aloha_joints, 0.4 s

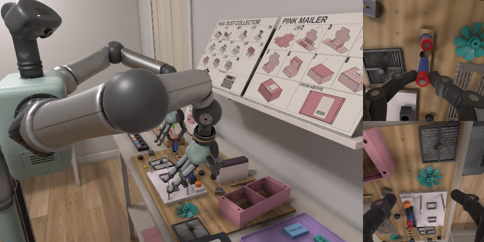R joints 129 60 -125 119 -68 23 -31, 464 -264 174, 1 25 -97, -100 1 -1, 76, tips 0 -48 145, 23 103 129, 0 46 146, -23 100 131. L joints 114 31 -123 94 -68 18 -30, 572 211 109, 1 1 -100, 100 -1 1, 12, tips 0 15 145, 23 -89 140, 0 -15 146, -23 -89 140. Torso joints 663. Base. Camera 145 -936 614, 35 88 -32, 92 -39 -4
[1.983, 0.545, -2.153, 1.639, -1.190, 0.315, -0.527, 0.10, 0.000, 0.015, 0.145, 0.023, -0.089, 0.140, 0.000, -0.015, 0.146, -0.023, -0.089, 0.140, 2.249, 1.048, -2.175, 2.071, -1.188, 0.409, -0.537, 0.60, 0.000, -0.048, 0.145, 0.023, 0.103, 0.129, 0.000, 0.046, 0.146, -0.023, 0.100, 0.131, 0.663, 0.000, 0.000, 0.000]

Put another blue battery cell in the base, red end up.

[1.970, 0.408, -2.062, 1.667, -1.216, 0.324, -0.355, 0.00, 0.000, 0.004, 0.140, 0.023, -0.086, 0.142, 0.000, 0.004, 0.138, -0.023, -0.085, 0.142, 2.249, 1.048, -2.175, 2.070, -1.189, 0.410, -0.538, 0.60, 0.000, -0.048, 0.145, 0.023, 0.103, 0.128, 0.000, 0.046, 0.146, -0.023, 0.103, 0.129, 0.663, 0.000, 0.000, 0.000]
